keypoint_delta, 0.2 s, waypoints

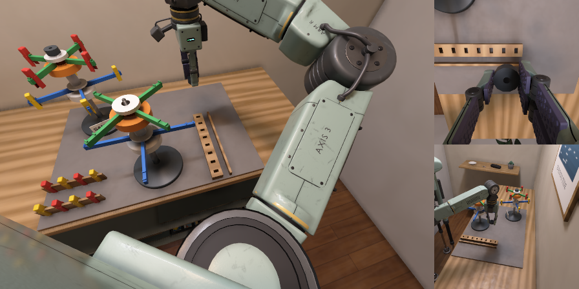R -72 306 478, 0 100 1, -29 -1 96, 31. Base. Camera 538, 0 81 59, 100 0 0

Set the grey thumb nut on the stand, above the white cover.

R478462467491499528509501468 B500500500
